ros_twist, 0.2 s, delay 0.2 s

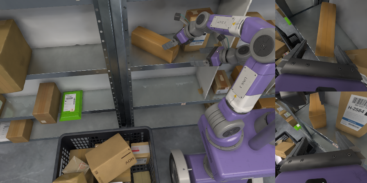R 389 174 968, 57 63 -52, 74 -67 0, 94. L 464 299 1013, 45 46 -76, 72 -70 0, 94. Camera -290 530 1666, 58 -4 -81, -9 -100 -1

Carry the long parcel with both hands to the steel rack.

right_twist: {linear: {x: -0.048, y: -0.073, z: 0.016}, angular: {x: -0.13, y: 0.11, z: 0.00}}
right_gripper: {position: 0.094}
left_twist: {linear: {x: -0.106, y: -0.006, z: 0.057}, angular: {x: 0.00, y: 0.00, z: 0.00}}
left_gripper: {position: 0.094}
